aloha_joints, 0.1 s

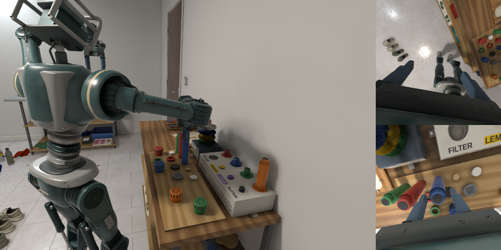R joints 69 64 -77 105 76 -87 88, 446 -328 169, 4 -5 -100, -73 -68 0, 54. L joints -24 134 58 105 135 -99 50, 353 221 504, 0 0 -100, 0 -100 0, 110. Torso joints 492. Base. Camera -439 -755 583, 86 40 -32, 44 -90 5
[-0.425, 2.347, 1.011, 1.836, 2.363, -1.724, 0.877, 1.00, 1.206, 1.109, -1.339, 1.832, 1.327, -1.518, 1.537, 0.49, 0.492, 0.000, 0.000, 0.000]

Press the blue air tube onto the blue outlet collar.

[-0.425, 2.347, 1.011, 1.836, 2.363, -1.724, 0.877, 1.00, 1.168, 1.100, -1.352, 1.817, 1.296, -1.475, 1.536, 0.49, 0.492, 0.000, 0.000, 0.000]
